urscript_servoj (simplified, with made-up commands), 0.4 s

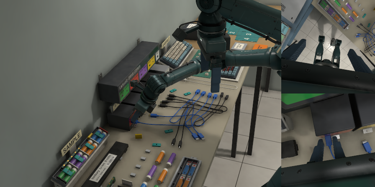R joints 75 37 -79 68 52 -72 63, 664 -311 65, 45 -23 -86, -47 -89 -1, 24. L joints 148 10 -126 59 -32 105 -142, 454 102 466, 0 0 -100, 0 -100 0, 110. Torso joints 327. Base. Camera 650 893 915, -1 -85 -52, -100 6 -7
right: servoj([1.3161, 0.6413, -1.3808, 1.1933, 0.8998, -1.2597, 1.1069])
right: rq_move(200)
left: servoj([2.5843, 0.1791, -2.2002, 1.0321, -0.5659, 1.8392, -2.4801])
left: rq_move(0)
set_torso([0.327])
set_base([0.000, 0.000, 0.0000])

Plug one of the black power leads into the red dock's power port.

right: servoj([1.2972, 0.7399, -1.3695, 1.3766, 0.9337, -1.2249, 0.9925])
